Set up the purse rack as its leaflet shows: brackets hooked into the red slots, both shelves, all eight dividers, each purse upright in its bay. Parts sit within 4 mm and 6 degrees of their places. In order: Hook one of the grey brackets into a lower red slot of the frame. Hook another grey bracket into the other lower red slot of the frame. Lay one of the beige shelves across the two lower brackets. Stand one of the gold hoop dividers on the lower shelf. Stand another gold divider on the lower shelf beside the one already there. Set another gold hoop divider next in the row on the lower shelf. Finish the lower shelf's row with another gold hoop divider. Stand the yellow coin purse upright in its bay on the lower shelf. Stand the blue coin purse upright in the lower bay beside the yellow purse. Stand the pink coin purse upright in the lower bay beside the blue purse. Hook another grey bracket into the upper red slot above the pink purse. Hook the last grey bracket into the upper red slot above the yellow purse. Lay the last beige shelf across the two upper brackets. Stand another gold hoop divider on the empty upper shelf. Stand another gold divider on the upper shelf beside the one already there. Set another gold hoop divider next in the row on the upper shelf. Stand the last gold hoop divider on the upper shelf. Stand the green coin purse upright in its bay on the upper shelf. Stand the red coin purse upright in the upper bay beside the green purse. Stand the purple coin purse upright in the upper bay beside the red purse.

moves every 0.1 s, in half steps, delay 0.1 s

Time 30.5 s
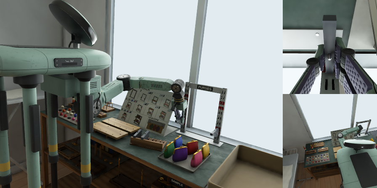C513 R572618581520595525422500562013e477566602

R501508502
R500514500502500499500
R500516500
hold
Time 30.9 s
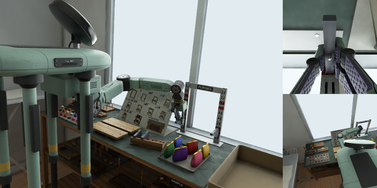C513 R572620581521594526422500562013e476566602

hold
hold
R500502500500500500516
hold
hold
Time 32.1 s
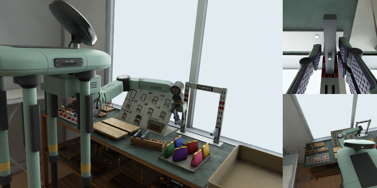C513 R572621581521594526422500562030e476567602

R493472493
R489460486
R483446478498496501500
R474436471498490501540
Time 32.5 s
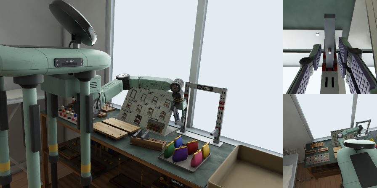C513 R571616580521594526422500562030e476564602

R462438467497480502540
R448446472494472502540
R434464483492468503540
R422478493492464503540e459486514
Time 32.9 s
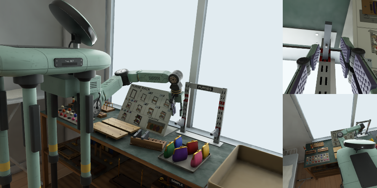C513 R563602573517595526414501552040e474556601

R415492505492462503540e448496522
R411502513489460502540e438502526
R412512519489462502540
R413516523491462501536
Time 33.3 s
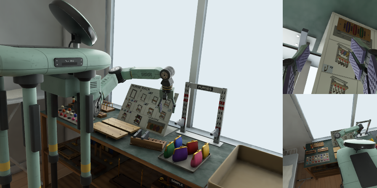C513 R545599573510597524404503526075e462554605

R414518525491462501500
R415520527490462499500
R416524528490462499500
R414526529490460499500
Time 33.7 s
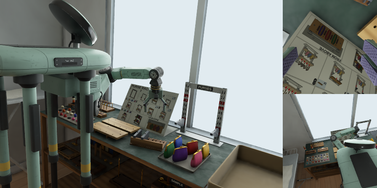C513 R529602577505598520400505502105e445556609

R416524528492462498500
R417526530492462498500
R421528529493462497500
R421530529492462495500
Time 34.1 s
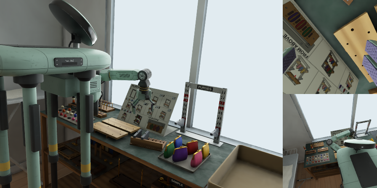C513 R508608584502599514405506470111e425561611

R421528529492464495500
R418530532492462495500
R422532531495462496500
R426534529495462496500e406540465
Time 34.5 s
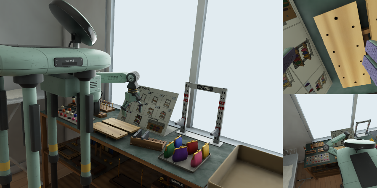C513 R491615590503600509417508444111e403568607

R434534526497468495500
R443532523497472495500
R462524515498480497500
R478516507499488498500
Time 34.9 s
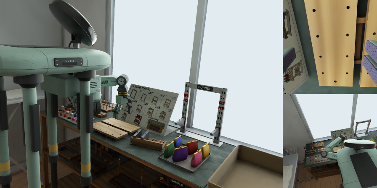C513 R478621596505600508432509427111e384576598

R491508504500494500500
hold
hold
hold
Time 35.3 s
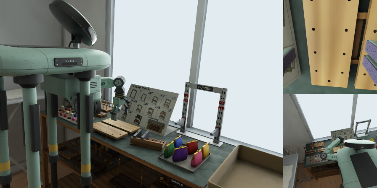C513 R473624597506600507439509421111e381578596

R500506500
R499516503
R499530503
R500538504
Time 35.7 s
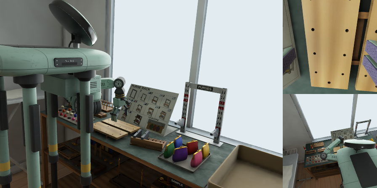C513 R473627597505600507439509421111e381579596

R502540503
R502538503500502500500
R501534502
R501528502
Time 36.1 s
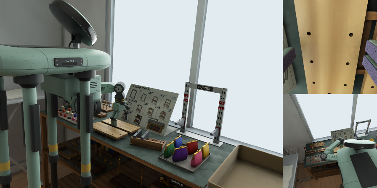C513 R474635598505600507438509422111e381583596

R501520502
R501512502
R500506500
hold
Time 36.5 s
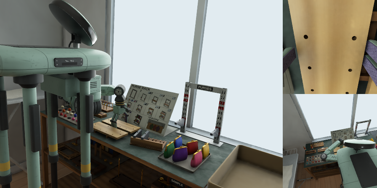C513 R474639598505600507438509422111e380585596

hold
R500500500500500500460
R500500500500500500460
R500500500500500500460
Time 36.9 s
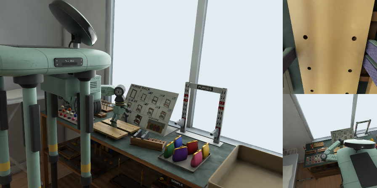C513 R474639598505600507438509422108e380585596

R500500500500500500460
R500500500498500501490
R500500500498500501490
R500500500500500500490
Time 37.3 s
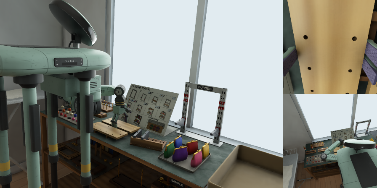C513 R474639598505600507438508422102e381585596

hold
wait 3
R500496500
R500492500
R500482500
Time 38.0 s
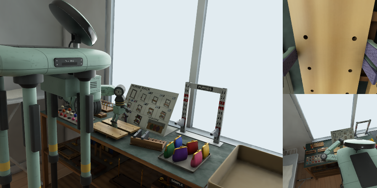C513 R474639598505600507438508422102e380585596

R500472500
R505458497
R512444492
R527434483
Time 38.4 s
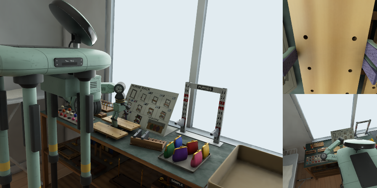C513 R474633598505600507438508422102e381582597

R544432472
R563438461
R575446454
R583456448
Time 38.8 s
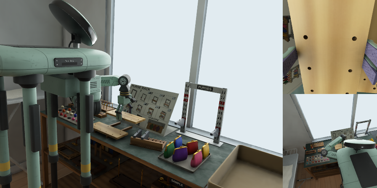C513 R481621594505600507438508422102e392572602

R587462446e608460530
R588466445
R589470447
R589474447
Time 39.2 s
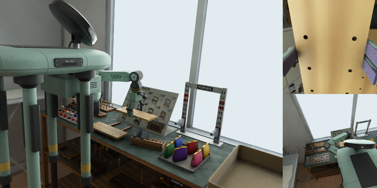C513 R502611581505600507438508422102e415562609

R591476446
R592480447
R595480448
R594482451
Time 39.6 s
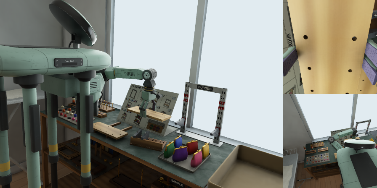C513 R521606570504600507438508422102e440554609

R596484452
R597486454
R596488457
R598492460
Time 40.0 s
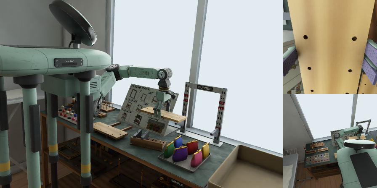C513 R542602560504600506438508422102e463550602

R602494463
R604500469
R602504477
R602512491
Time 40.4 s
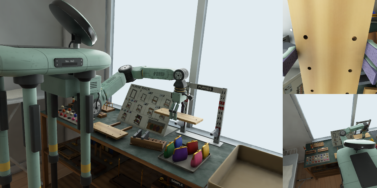C513 R564601552504600506438508422102e483550592

R597520506
R579526523
R559526533
R536522534
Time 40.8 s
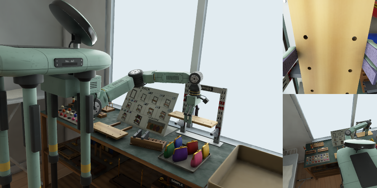C513 R584605552504600506438508422102e498555581

R519516526
R505508516
hold
hold
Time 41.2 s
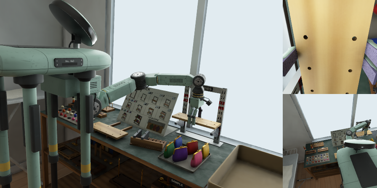C513 R589608556505600506438508422102e500558580

hold
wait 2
R501498502
hold
hold
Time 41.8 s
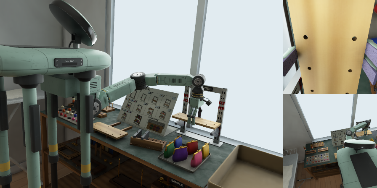C513 R589608557505600507438508422102e500558580

R498498501
hold
R500498500
R504500502
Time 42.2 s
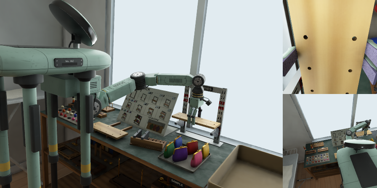C513 R589608557505600507438508422102e500558580

R507504507
R511510514
R516514521501500497500
R516518521
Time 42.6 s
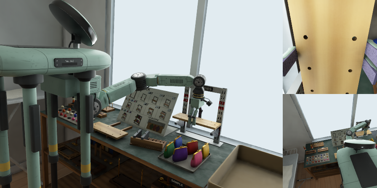C513 R590609559505600507438508422102e501559580

R511520514
R506520506
R502520499
R499518498
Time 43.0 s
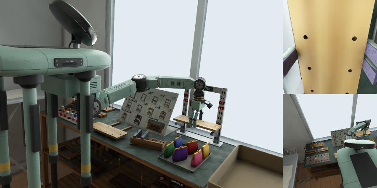C513 R593614562506600507438509422102e502561580

R498512501
R501506502
R500502500
hold
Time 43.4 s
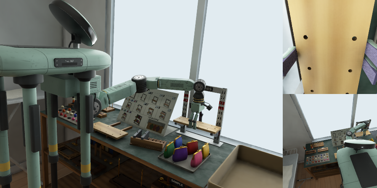C513 R593617562506600507438510422102e502563581

hold
R500502500498500501510
R500502500498500501508
hold
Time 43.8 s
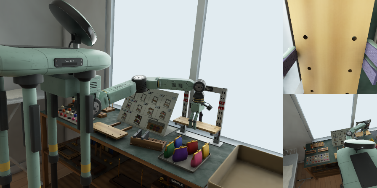C513 R593617562506600507438509422104e502563581

hold
hold
hold
R500494500
R499488498
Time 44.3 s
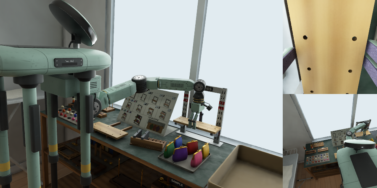C513 R593617562506600507438509422110e502563581

R499476498
R496466498
R489454498
R477446498500500500460
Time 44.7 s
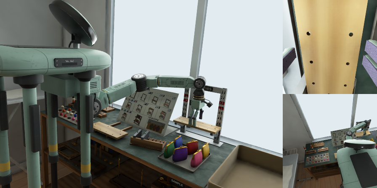C513 R592611561506600507438509422110e502560580

R456442502500500500460
R435446506500500500460
R415454512500498500460
R402462518498496501460
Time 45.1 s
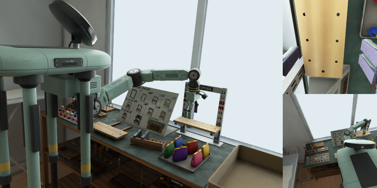C513 R581599562507600507438510422096e495554584

R399468525498492501460
R400472529497488499460
R399476535494482499460e406488549
R400480541494476499460e408510550
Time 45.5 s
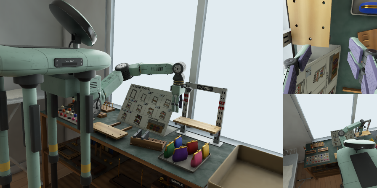C513 R563593566508599507442510419064e475547596

R402484547494472499466e410528549
R404486548493472497500
R406490554495470496500
R405492556495470496500
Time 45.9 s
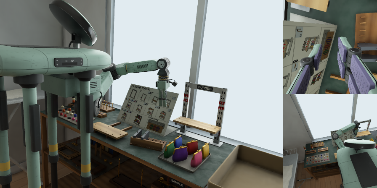C513 R542589575510599505459508409028e454550605

R408494560495470496500
R410498563496470498500
R412500566496470498500
R416502569497470495500e394510490
